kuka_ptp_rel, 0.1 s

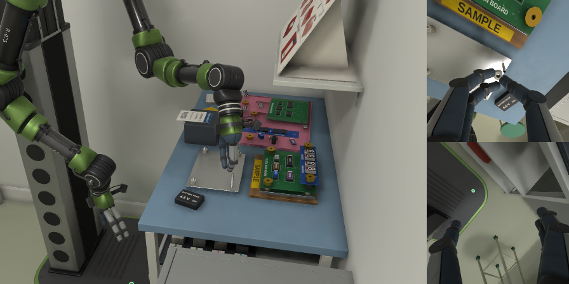R joints 1 -37 91 20 -71 31, 146 -205 602, 26 -13 -96, 70 -65 28, 126, tips 0 -75 146, 12 74 147, -12 74 147. L joints -41 25 79 19 -69 150, 509 -195 884, 0 1 -100, 35 -94 -1, 1, tips 0 11 145, 12 -12 147, -12 -2 144. Torso joints 646. Base. Camera 598 -1119 1503, -12 85 -51, 99 15 2

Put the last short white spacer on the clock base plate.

L: PTP_REL {A1 0.03, A2 0.24, A3 -0.31, A4 0.13, A5 -0.36, A6 -0.33}
L: GRIP(0.0)
